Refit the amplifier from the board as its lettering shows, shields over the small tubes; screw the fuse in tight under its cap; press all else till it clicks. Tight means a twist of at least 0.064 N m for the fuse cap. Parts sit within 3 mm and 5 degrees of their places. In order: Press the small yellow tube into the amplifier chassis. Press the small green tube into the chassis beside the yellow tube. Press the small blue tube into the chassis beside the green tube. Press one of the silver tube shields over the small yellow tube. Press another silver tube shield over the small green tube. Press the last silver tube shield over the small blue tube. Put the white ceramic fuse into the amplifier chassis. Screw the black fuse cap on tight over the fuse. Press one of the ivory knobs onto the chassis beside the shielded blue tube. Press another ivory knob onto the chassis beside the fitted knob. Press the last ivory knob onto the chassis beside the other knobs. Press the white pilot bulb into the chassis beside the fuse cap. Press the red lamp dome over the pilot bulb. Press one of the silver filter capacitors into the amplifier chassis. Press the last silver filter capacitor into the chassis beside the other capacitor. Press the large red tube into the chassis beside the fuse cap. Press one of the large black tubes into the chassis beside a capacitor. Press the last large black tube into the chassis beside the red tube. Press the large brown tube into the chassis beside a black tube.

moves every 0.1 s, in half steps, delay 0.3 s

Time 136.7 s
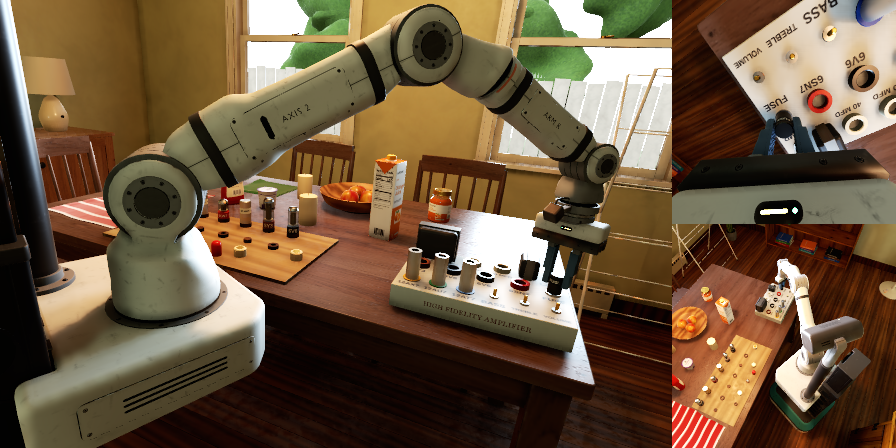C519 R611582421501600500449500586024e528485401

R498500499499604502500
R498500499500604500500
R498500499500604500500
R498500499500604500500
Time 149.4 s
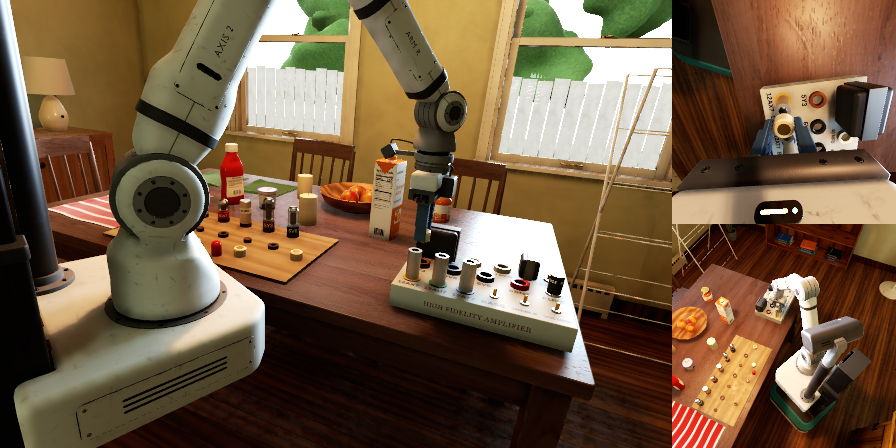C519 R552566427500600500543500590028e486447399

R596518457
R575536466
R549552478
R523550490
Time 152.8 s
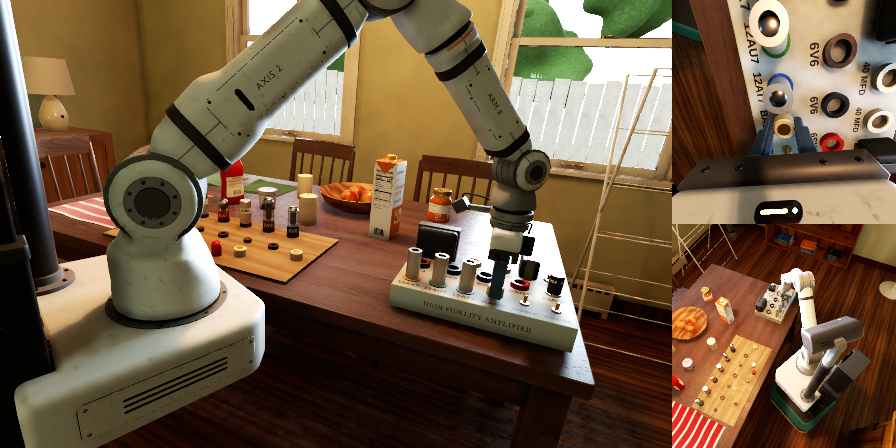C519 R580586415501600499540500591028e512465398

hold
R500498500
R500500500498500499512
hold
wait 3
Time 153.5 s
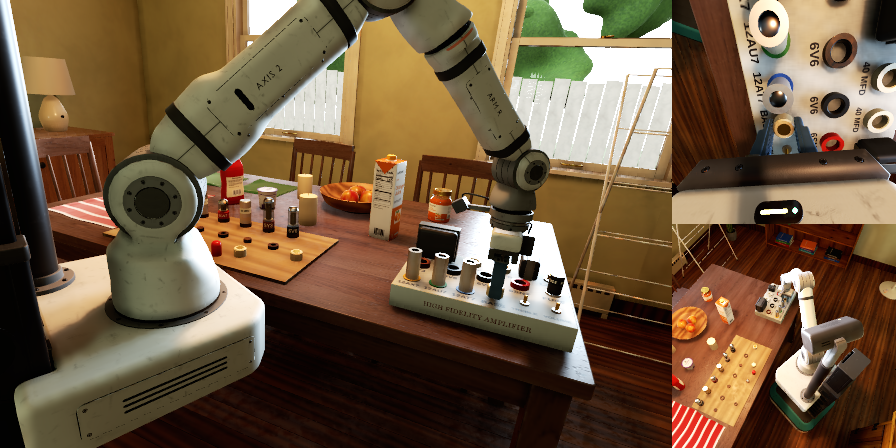C519 R580586415501600499540500591035e512465399

hold
R498476499
R498450499500500500505
R486430505
R472428513
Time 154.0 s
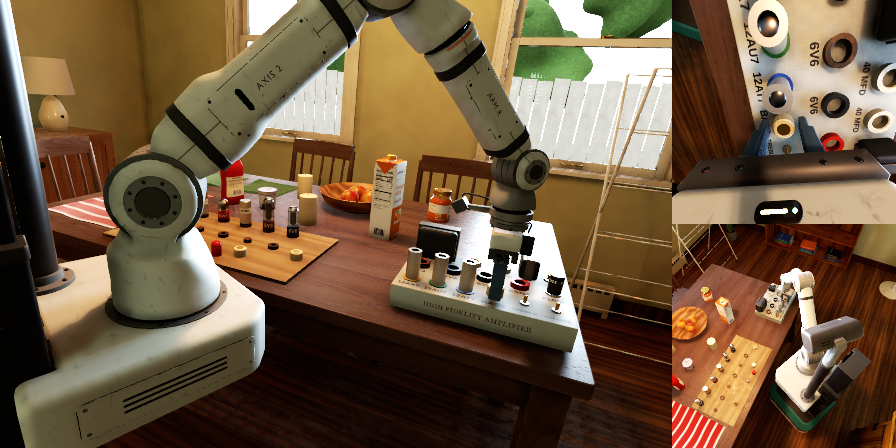C519 R580584415501600499540501591040e511464399

R443446529
R417470540
R405488546
R403496547
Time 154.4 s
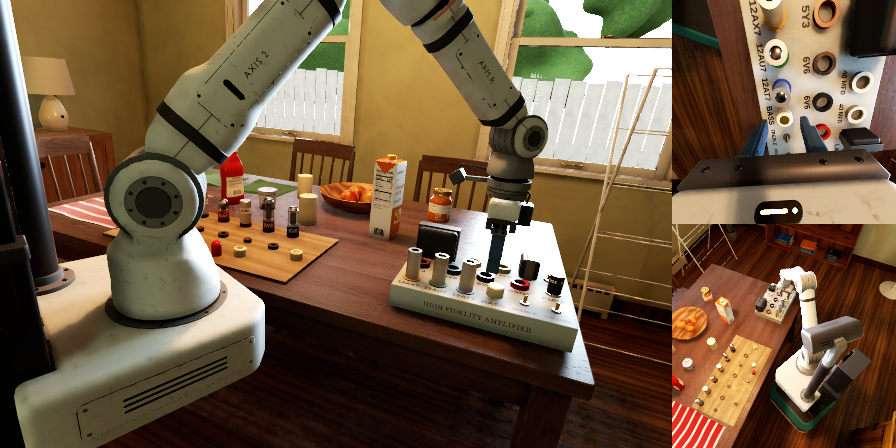C519 R573570418501600499540501591045e501456398

R401500547501500502500
R401500547
R402500545
R402500545
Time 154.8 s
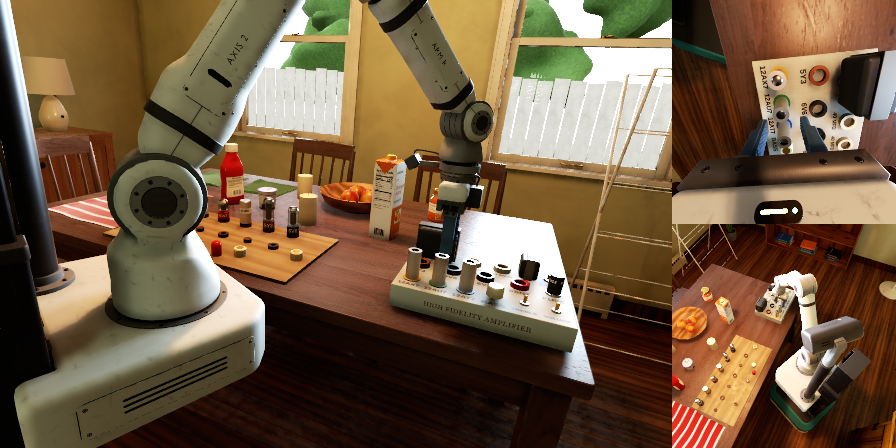C519 R553569428501600499540501591045e488448401

R402500545
R400500544
R400500544
R400498542
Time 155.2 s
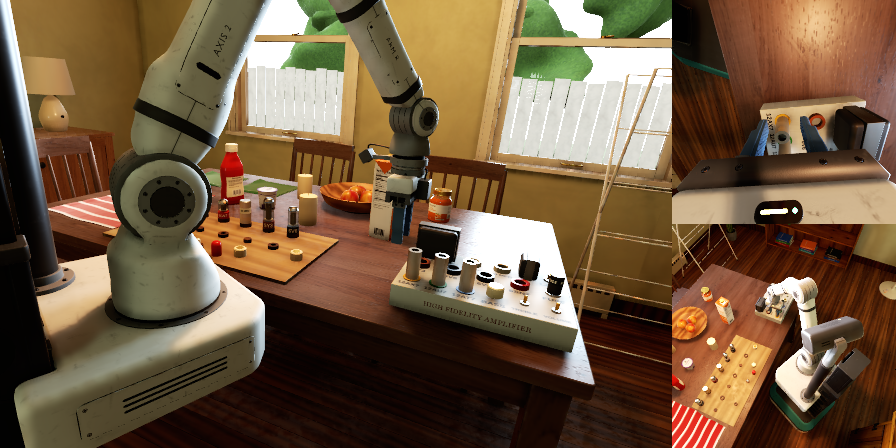C519 R532569438501600499540500591045e477444403

R400498542
R398500542
R399500540
R399500540
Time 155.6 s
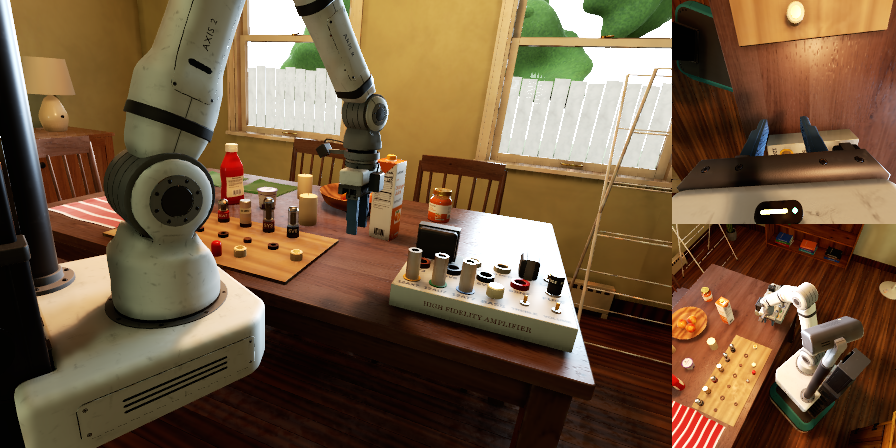C519 R510569447501600499540500592045e466441404

R399500540
R399500540
R399500538
R397502537
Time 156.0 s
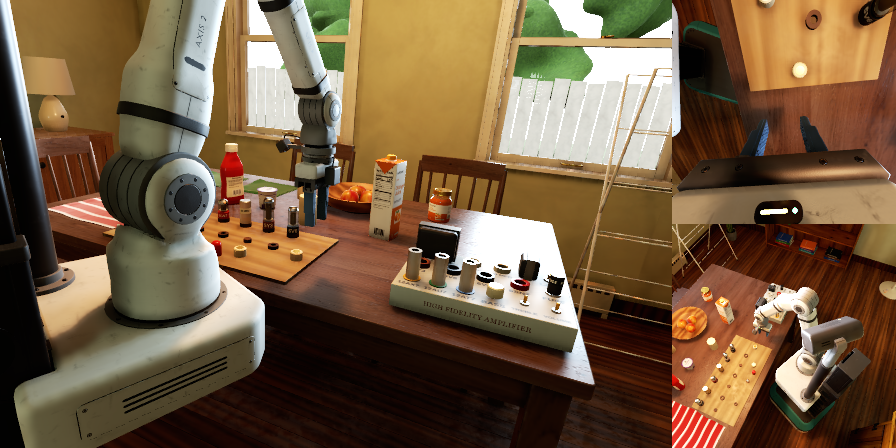C519 R489569456501600499540500592045e457439404

R397510537
R399522538
R410542535
R422558529
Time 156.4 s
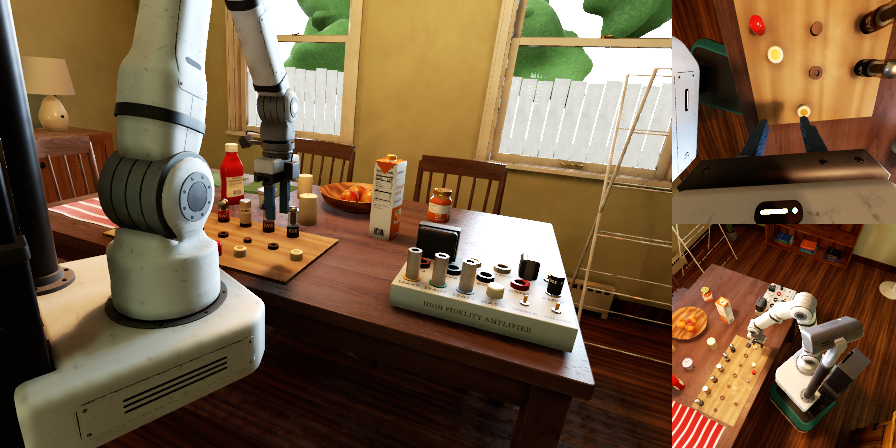C519 R467570464501600499540500592045e450439407

R447568519
R472570511
R490558506
R497538503
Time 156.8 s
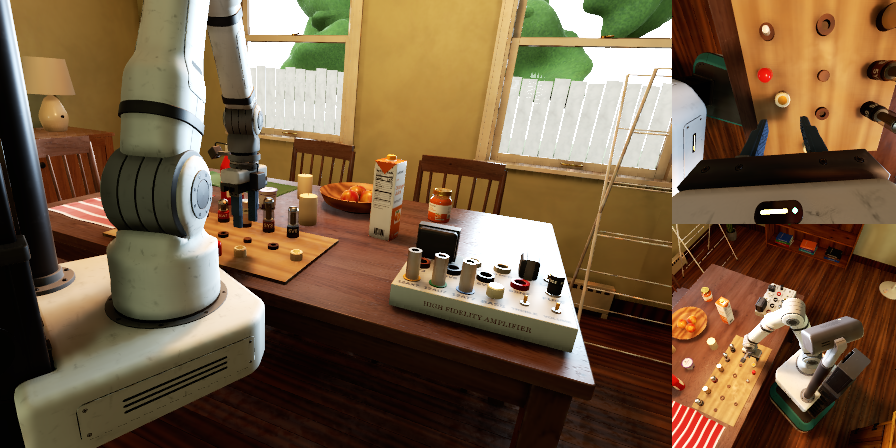C519 R451581470501600499540500592045e446444420

R500516500502498501500
R500506500
hold
hold
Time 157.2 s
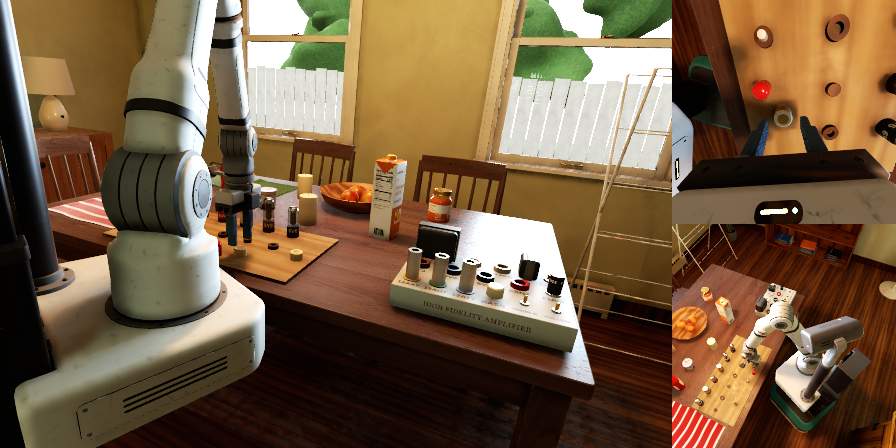C519 R449590470501600500540500592045e446448429

hold
R500498500
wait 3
R500508500
R499516498
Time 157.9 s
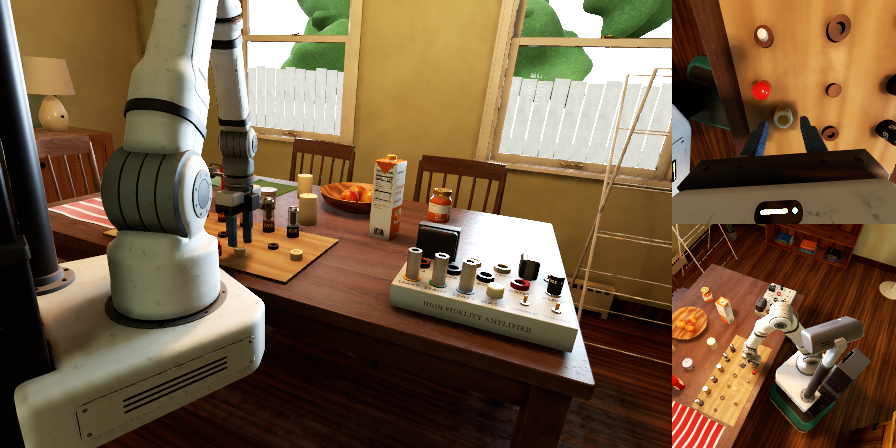C519 R449590470500600500540500592045e446448429

R501524498
R501528498
R500524500
R500516500
R500508500
